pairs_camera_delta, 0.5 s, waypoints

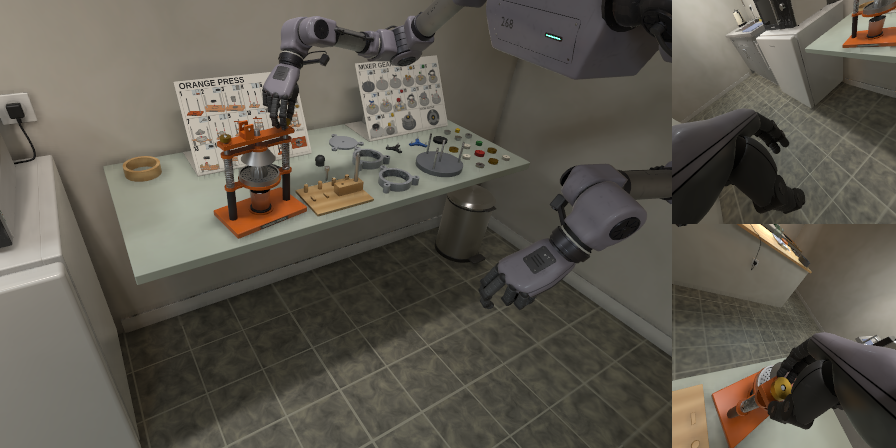R -135 -274 1113, -9 79 61, -33 55 -76, 33, tips 15 23 125, 23 71 125, 5 71 125, -11 40 66, -27 37 59. L 312 128 766, 2 68 73, 97 -20 16, 59, tips 15 -9 124, 24 -84 125, 5 -84 126, -11 -40 66, -27 -37 60. Base. Camera 1479, 6 -81 -58

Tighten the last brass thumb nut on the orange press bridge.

R: position x=-1 y=-3 z=-3 rotation rx=+1.9 ry=-36.0 rz=-28.7 grip=+1 thumb thumb_x=-1 thumb_y=-1 thumb_z=+0 index index_x=+0 index_y=+0 index_z=+1 middle middle_x=+0 middle_y=+0 middle_z=+0 ring ring_x=+0 ring_y=+0 ring_z=+0 little little_x=+0 little_y=+0 little_z=+0 | L: position x=+0 y=+0 z=-1 grip=+1 thumb thumb_x=+0 thumb_y=+0 thumb_z=+0 index index_x=+0 index_y=+0 index_z=+0 middle middle_x=+0 middle_y=+0 middle_z=+0 ring ring_x=+0 ring_y=-1 ring_z=-2 little little_x=+0 little_y=+0 little_z=-1 | base forward=+0 left=+0 turn_left=+0.0
